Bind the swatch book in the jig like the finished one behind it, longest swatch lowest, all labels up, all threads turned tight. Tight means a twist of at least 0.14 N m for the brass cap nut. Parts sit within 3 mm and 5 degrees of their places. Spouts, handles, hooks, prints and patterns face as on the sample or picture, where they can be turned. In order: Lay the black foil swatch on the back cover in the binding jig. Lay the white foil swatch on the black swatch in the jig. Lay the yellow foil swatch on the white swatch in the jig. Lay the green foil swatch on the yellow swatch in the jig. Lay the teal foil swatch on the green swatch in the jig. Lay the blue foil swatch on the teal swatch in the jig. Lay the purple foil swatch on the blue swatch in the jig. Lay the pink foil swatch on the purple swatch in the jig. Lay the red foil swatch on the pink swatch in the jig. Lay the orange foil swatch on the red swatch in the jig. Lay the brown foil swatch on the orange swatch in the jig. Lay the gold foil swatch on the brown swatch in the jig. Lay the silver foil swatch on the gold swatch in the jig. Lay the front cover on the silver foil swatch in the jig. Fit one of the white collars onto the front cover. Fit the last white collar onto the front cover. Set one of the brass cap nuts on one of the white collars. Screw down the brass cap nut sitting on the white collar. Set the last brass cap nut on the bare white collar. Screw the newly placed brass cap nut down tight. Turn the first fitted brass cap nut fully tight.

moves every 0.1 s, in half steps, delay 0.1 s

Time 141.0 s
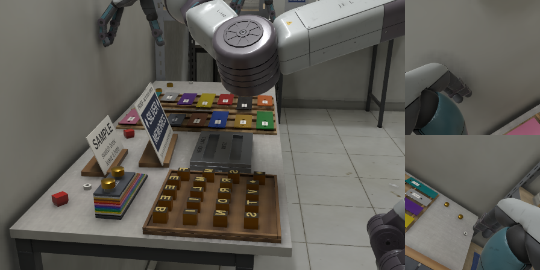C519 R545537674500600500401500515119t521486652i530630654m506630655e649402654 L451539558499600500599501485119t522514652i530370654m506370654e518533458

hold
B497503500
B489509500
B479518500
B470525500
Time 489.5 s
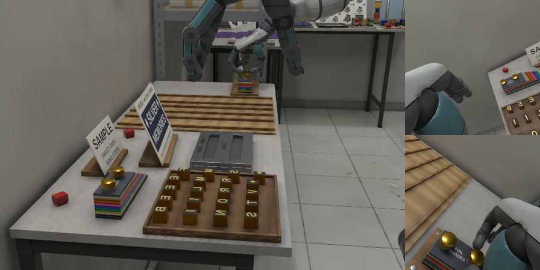C519 R538586658500600501400500502015t523532633i526581634m509554582e672498678 L513527409500600500600500505119t522514652i530370654m506370654e628484336

R498500500498478500500i500501501m500500507
hold
hold
R500500500
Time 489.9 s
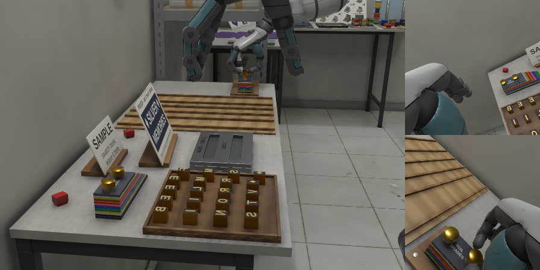C519 R538586659500600500402500482014t524534634i526582635m509554592e671498678 L513527409500600500600500505119t522514652i530370654m506370654e628484336

R500500500500488500500i500496500
R498502500500466500500i500495500
R496502501500452500500i500495500
R496500499500452500500i501495500m499501501
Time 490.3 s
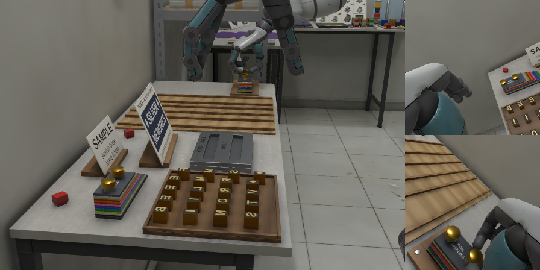C519 R538586658500600500404500471012t524534634i526579635m509554592e670498678 L513527409500600500600500505119t522514652i530370654m506370654e628484336

R498498499500482500500i501495500
R502498500500516498500i500498500
R504498499500540498500t500504498i500498498m500500499
R504498499500550500500t501507497i501495497m501499496
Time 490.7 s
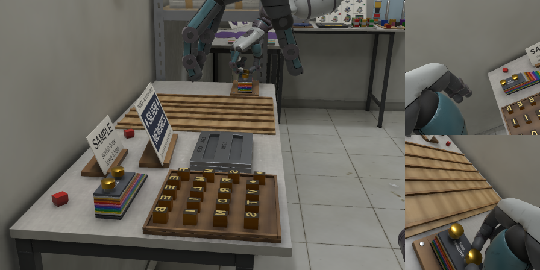C519 R537586658500600500409500458011t524534634i527575636m508555593e668499678 L513527409500600500600500505119t522514652i530370654m506370654e628484336

R502500500500554500500t501508497i501493496
R502498500500554500500t501508497i501492496m500500496
R501498498500556500500t501508497i501491496m500500496
R501498498500556500500m500500496
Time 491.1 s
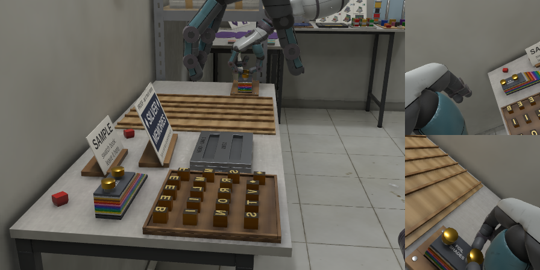C519 R538586659501600500400501495008t524536633i526576635m509554589e671498678 L513527409500600500600500505119t522514652i530370654m506370654e628484336

R501498498500558502500m500500496
R502498500500566500500
R501498498500572500500m500500496
R501500496502578500500
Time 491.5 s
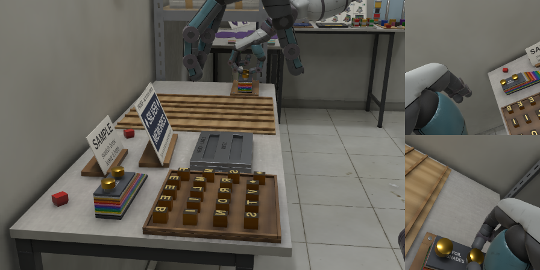C519 R538586659500600499408501538008t523536633i526576635m509554584e670499678 L513527409500600500600500505119t522514652i530370654m506370654e628484336

R501500498501588498500m500500496e432514500
R501498496501572498500t501504499i501495498m500500499
R499498496504522499500t500501500i500499500m500500502
R500500498502470500500t500499500i500501500
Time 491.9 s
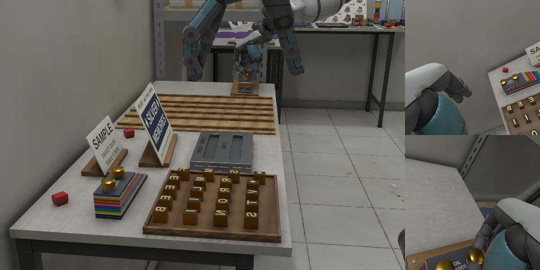C519 R539585658499600499443501582008t523537633i526576635m509554580e659501678 L513527409500600500600500505119t522514652i530370654m506370654e628484336

R500498500502430500500
R500498502502416500500t500498500
R499498502500422502500i500500499
R496500501500430502500t500495500i500504499
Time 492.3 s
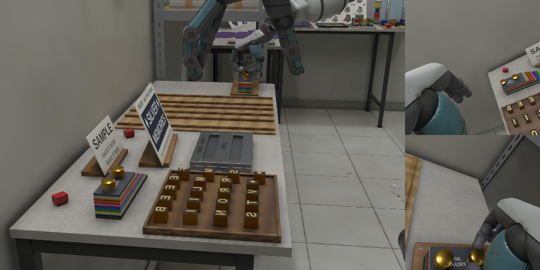C519 R539585658501600500416500554011t523535633i526578636m509554583e667499678 L513527409500600500600500505119t522514652i530370654m506370654e628484336

R498500500500436502500t500497500i499503499m500500501
R498500500498440500500t500499500i499503500m500500502
R499498502498442500500t501502500i500502500m500500506
R499498502498444500500t501501500i500499500m500500509
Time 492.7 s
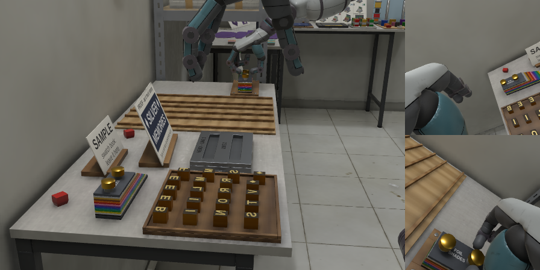C519 R538586658501600501400501509016t523531633i526581635m509554584e671498678 L513527409500600500600500505119t522514652i530370654m506370654e628484336

R499500502500444502500t501504500i501495500
R496500501500444500500t500505500
R496500499500444500500i500495500
R496498499498462500500t500499500i499500500
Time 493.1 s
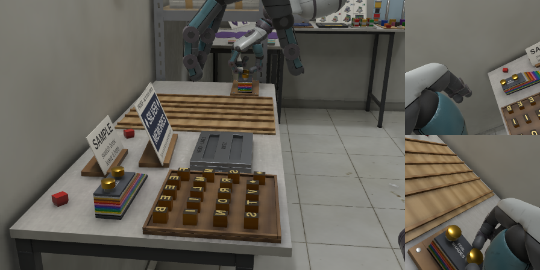C519 R538586658500600501405500468011t524535633i526578635m509554592e669499678 L513527409500600500600500505119t522514652i530370654m506370654e628484336

R500500500498496500500t500501499i500498499m500500499
R502500500498528499500t501505497i501495497m500500496
R502500500500546498500t501508497i501493497
R502500500500552500500m500500496
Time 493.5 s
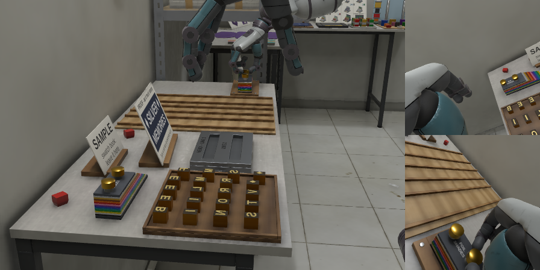C519 R538586658500600500408500461010t524535633i526577635m509554591e668499678 L513527409500600500600500505119t522514652i530370654m506370654e628484336

R502498500500554500500t501508498i501493498m500500496
R501498498500554500500i501493498m500500496
R501498498500556500500t501508497i501492497m500500496
R501500498500558500500m500500496
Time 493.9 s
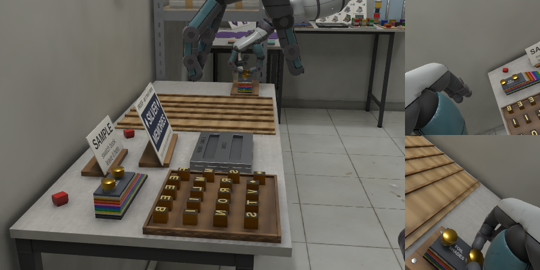C519 R538586659501600500400501499008t523536633i527576635m509554585e672498678 L513527409500600500600500505119t522514652i530370654m506370654e628484336

R502500500500562500500
R501500498500568500500t502508497m500500497
R501500498500574500500e462506503
R501500498502582500500m500501498
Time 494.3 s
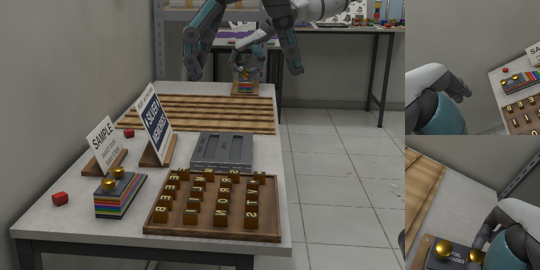C519 R538586659500600499410501543008t523537633i526576635m509554581e669499678 L513527409500600500600500505119t522514652i530370654m506370654e628484336

R501498498502592500500t502507498i501493497
R501500498t501503499i501497499
R500500498503502497500t499500500i500501500m500499501
R500500500503452497500t500499500
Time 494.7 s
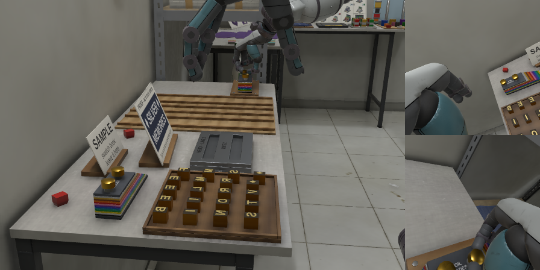C519 R539586658499600499444500583009t523537633i526576635m509555579e659501678 L513528409500600500600500505119t522514652i530370654m506370654e628484336

R498500500502420500500
R499498502500416502500t500498500i500500499
R499498502500426502500t500497499i500502499
R499500502499434502500t500498500i500501500
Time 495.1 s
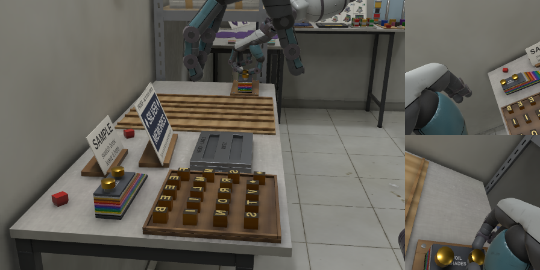C519 R538586658501600500413500549010t523535633i526578635m509554580e668499678 L513527409500600500600500505119t522514652i530370654m506370654e628484336

R499500502498438500500t500498500i500503500
R499498502498442500500t501500500i499503500m500500505
R497498503500444502500t501501500i499503500m500500508
R497498503500452502500m500500508
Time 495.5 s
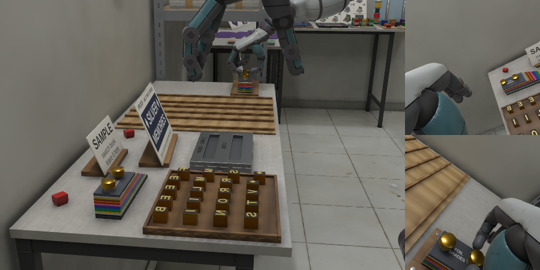C519 R538586658501600500400501505014t523533633i526581635m509554582e671498678 L513527409500600500600500505119t522514652i530370654m506370654e628484336

R498498500498474500500m500500507
R500500500498492500500
Rt500501500
hold
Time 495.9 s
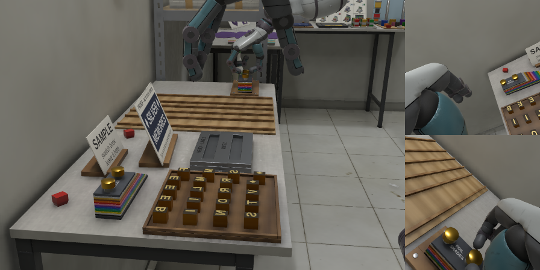C519 R538585658500600500402500482014t524533633i526582635m509554591e671498678 L513527409500600500600500505119t522514652i530370654m506370654e628484336

R498500500500492500500t500500501i500498500m500501501
R498502500500472500500i500496500
R498502499500454500500i500496500
R498500499500448500500t500500499i500496500
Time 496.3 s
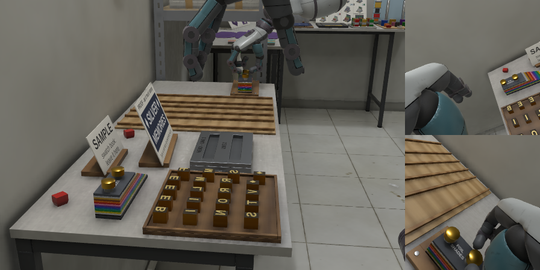C519 R538585658500600500404500474014t524533634i526581635m509554592e670499678 L513527409500600500600500505119t522514652i530370654m506370654e628484336

R498498500500474500500i500496500
R500498502500510498500i500496500
R502500500500536498500i500495500
R504498499500548500500t500502499i500499499
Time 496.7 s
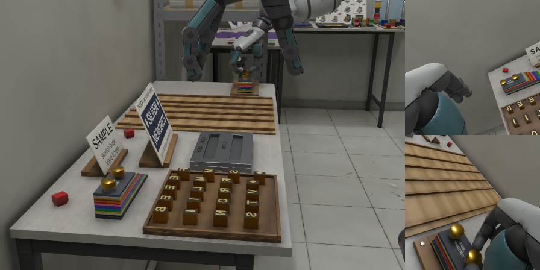C519 R537586658500600500410500457012t524533633i526576635m509555593e668499678 L513527409500600500600500505119t522514652i530370654m506370654e628484336

R504500501498554500500t501506499i501497498m500500497
R502500501498556500500t501509497i501494496m500499496
R502500500500556500500t501507498i501493497
R502500500500556500500t501508498i501491497m500500496
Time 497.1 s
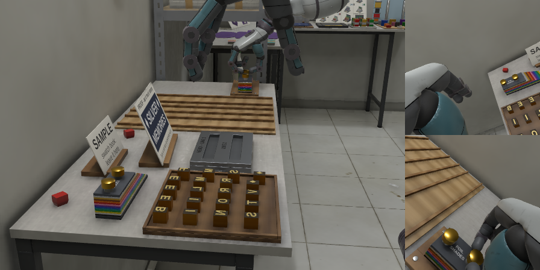C519 R538586658501600499400500494009t524535633i527576635m509554590e671498678 L513527409500600500600500505119t522514652i530370654m506370654e628484336

R502500500500558500500t501507498m500500496
R502502500500564500500m500500496
R504502499502570500500m500500496
R503502497501576498500e453508501
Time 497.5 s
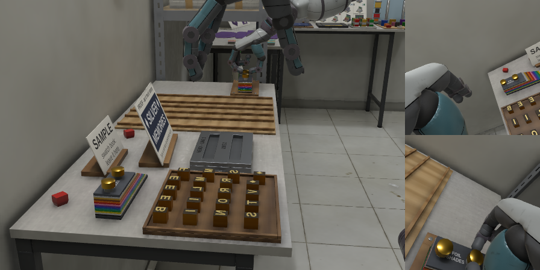C519 R538585658500600499407500536008t524536633i526575635m509554585e670499678 L513527409500600500600500505119t522514652i530370654m506370654e628484336

R503502497500586498500m500500496
R501502498500578498500t501504499i501495498m500500498
R501504498501532498500t500501499i500499499m500500501
R500502498503480497500t500499500i500501500
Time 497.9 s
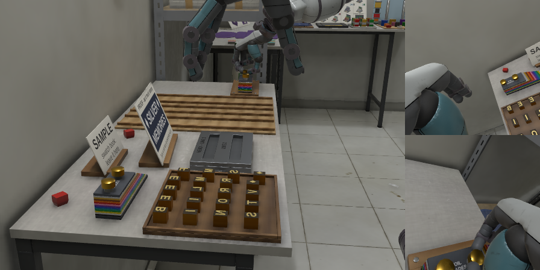C519 R539585658499600499442501581008t524536633i526575636m509554581e660501678 L513528409500600500600500505119t522514652i530370654m506370654e628484336

R502500500504438499500m500500502
R500500502502416500500t500498500
R501500504500418500500t500498500i500500499
R499498502500428502500t500496500i500503500
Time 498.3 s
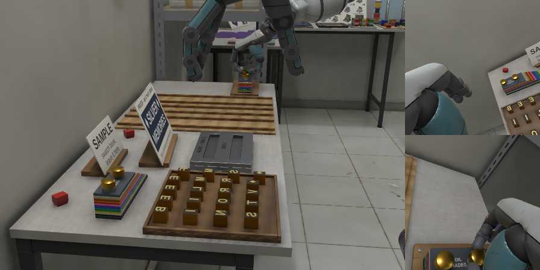C519 R539586658501600500418500557010t524535633i526577636m509554583e666499678 L513527409500600500600500505119t522514652i530370654m506370654e628483336

R496498501499434502500t500497500i500503499m500500501
R498498500499440502500i499503500
R498500500499444502500t500501500i499503500m500500505
R499500502500446500500t500501500i499500500m500500509
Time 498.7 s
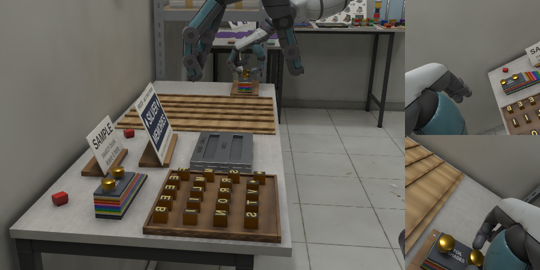C519 R538585658500600500401500511016t524531633i526581635m509554584e671498678 L513527409500600500600500505119t522514652i530370654m506370654e628483336

R497500503500444500500t500503500i500496500
R496500501500444500500t501505500i501495500
R496500499498444500500i501495500
R498498499498452500500t500499500i500495500
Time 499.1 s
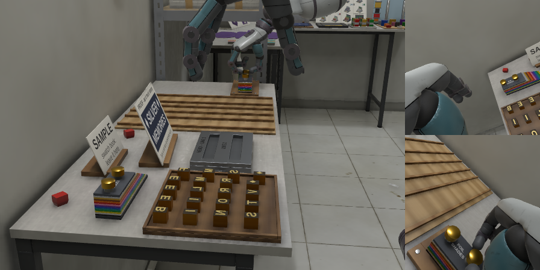C519 R538586658500600501404501471012t524534633i526578635m509554593e670498678 L513527409500600500600500505119t522514652i530370654m506370654e628484336

R498498500498486500500t500499500i500499500
R500500500500520500500t500503499i501497498m500500498
R502500500500542498500t500508497i501495497m500499496
R503500497498550500500t500509497i501494497
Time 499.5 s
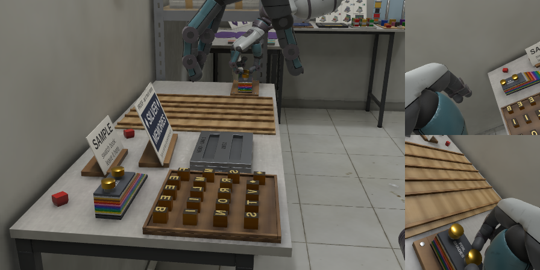C519 R537586658500600500409500459011t524534633i527576635m509554592e668499678 L513527409500600500600500505119t522514652i530370654m506370654e628484336

R501500498498554500500m500500496
R501500498500554500500t502509497i502492496m500500496
R501498498500556500500t502508497m500500496
R501498498500558500500i501492497m500500496
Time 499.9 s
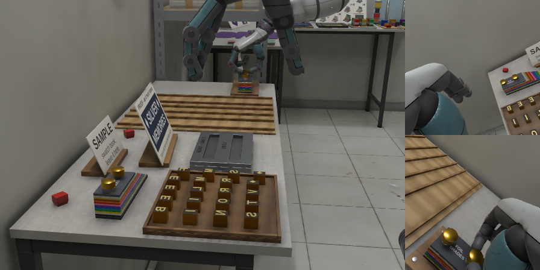C519 R538586659500600499400500496008t523536633i527576635m509554587e671498678 L513527409500600500600500505119t522514652i530370654m506370654e628484336

R501500498500560500500
R501500498500566500500m500500496
R501500498502572500500
R501500496501580498500e447516503
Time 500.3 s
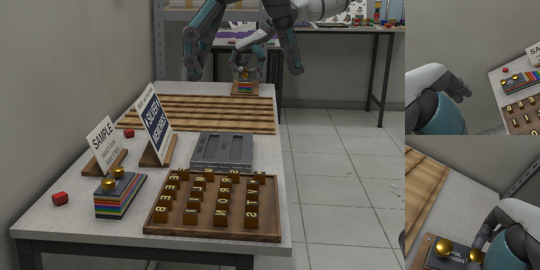C519 R539586659500600499408500540008t523537633i526576635m509554583e670498678 L513527409500600500600500505119t522514652i530370654m506370654e628484336

R501500496500590498500m500501498
R501496498501576498500t501503499i501495498m500501499e434506500
R500496498504524499500t500499501i500499500m500500501
R500500500504466499500t500499500i500500499
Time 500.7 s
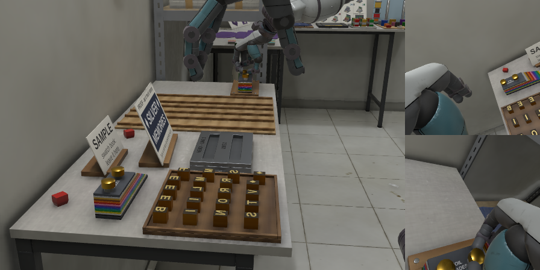C519 R539586658499600499443501582008t523537632i526576636m509554580e659501678 L513527409500600500600500505119t522514652i530370654m506370654e628484336

R500498500502428500500t500499500i500500499
R500498502502416500500t500499500i500501500
R499498502500422502500t500498500i500501500
R496500501500430502500t500494501i500505499
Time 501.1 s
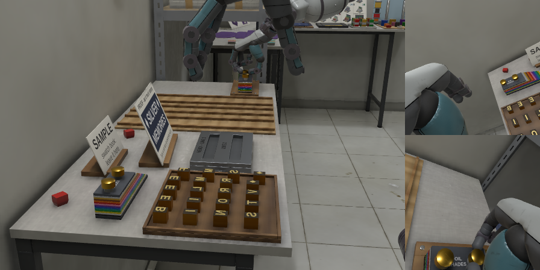C519 R539586658501600500415501553010t523535633i526578636m509554581e667499678 L513527409500600500600500505119t522514652i530370654m506370654e628484336

R496500501499436502500t500497500i500503500
R498498500498442500500t500499500i499503500m500500504
R499498504500446500500t500502500m500500507
R499498502500448502500t501503500m500500508
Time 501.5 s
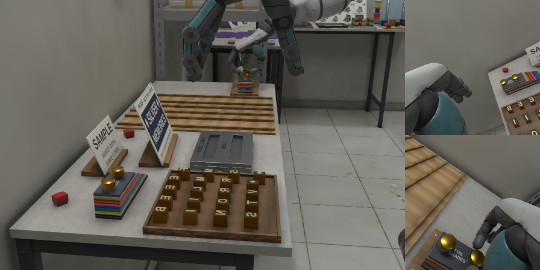C519 R538586658501600500400501508016t523531633i526582635m509554582e671498678 L513527409500600500600500505119t522514652i530370654m506370654e628484336

R498500500499466502500m500500507
R498500500498486500500
hold
hold
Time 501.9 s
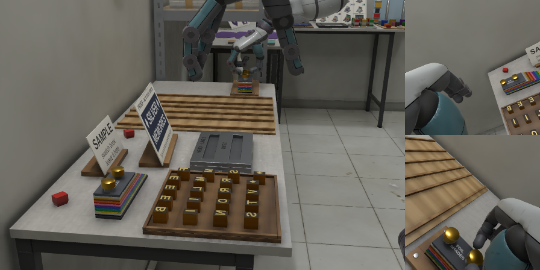C519 R538586658500600500402500482014t524533633i526582635m509554591e671498678 L513527409500600500600500505119t522514652i530370654m506370654e628484336

R500500500500478500500t500499500i500498500m500501501
R498500500500456500500i501495500
R496500501500446500500i501495500
R498500499500464500500i501495500
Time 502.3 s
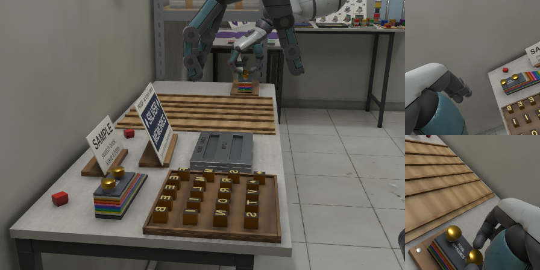C519 R538585658500600500406500467014t524533633i526580636m509554593e669499678 L513527409500600500600500505119t522514652i530370654m506370654e628484336

R500500500500500498500i500495500
R502500500500530498500i500495500
R504498499498546500500t500501500i500499500
R504500501498552500500t500504499i500498498m500500499
